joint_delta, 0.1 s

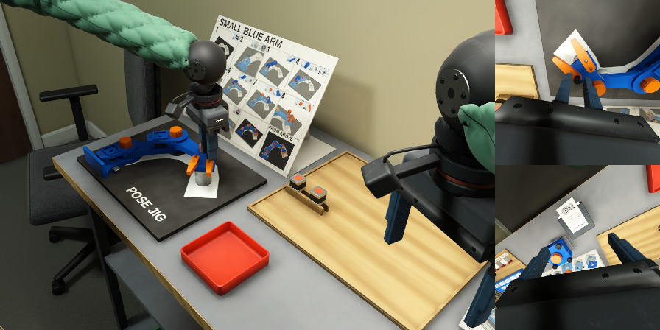R joints 111 71 -86 131 -69 103 -99, 525 -331 300, 0 0 -100, 32 95 0, 110. L joints 117 51 -123 118 100 -72 49, 679 241 97, 0 -1 -100, 21 98 -1, 23. Torso joints 609. Base. Camera 160 -435 663, 56 59 -58, 73 -68 1

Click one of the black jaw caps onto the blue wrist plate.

R500500500500500500500500 L503500503499504495499505 B500500500
